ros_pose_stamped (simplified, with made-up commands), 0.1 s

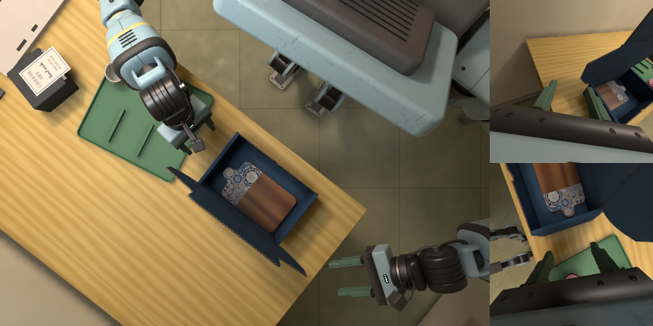R 498 -112 130, 14 33 -93, 99 -11 11, 70. L 549 334 206, 70 -48 -52, -57 -82 -1, 54. Base. Camera 454 22 1015, 3 -1 -100, -61 79 -2
right_pose: {position: {x: 0.4976, y: -0.1118, z: 0.1300}, orientation: {x: -0.725, y: -0.664, z: -0.167, w: 0.075}}
right_gripper: {position: 0.0702}
left_pose: {position: {x: 0.5490, y: 0.3342, z: 0.2060}, orientation: {x: 0.833, y: -0.261, z: 0.467, w: 0.143}}
left_gripper: {position: 0.0536}
base: {forward: 0.0000, left: 0.0000, turn_left: 0.000}

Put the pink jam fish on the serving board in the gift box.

right_pose: {position: {x: 0.4957, y: -0.1574, z: 0.1188}, orientation: {x: -0.726, y: -0.652, z: -0.189, w: 0.111}}
right_gripper: {position: 0.0642}
left_pose: {position: {x: 0.5490, y: 0.3344, z: 0.2059}, orientation: {x: 0.833, y: -0.260, z: 0.467, w: 0.143}}
base: {forward: -0.0001, left: -0.0001, turn_left: 0.000}
